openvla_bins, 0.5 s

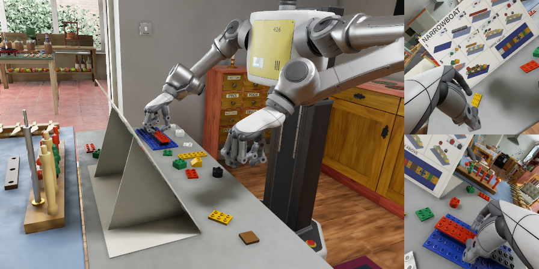R -165 -9 1131, 3 97 22, -89 13 -44, 11, tips 17 32 120, 18 71 124, 7 49 68, -11 47 61. L 98 74 705, -5 94 33, 93 -8 35, 16, tips 16 -28 122, 17 -73 124, 7 -47 80, -11 -44 71. Base. Camera 414, 5 -94 -33

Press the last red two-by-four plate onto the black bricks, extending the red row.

128 121 125 128 128 128 35 128 126 129 128 129 128 127 126 137 128 125 136 128 128 128 128 128 128 38 128 128 128 128 128 128 128 128 128 128 128 128 128 128 128
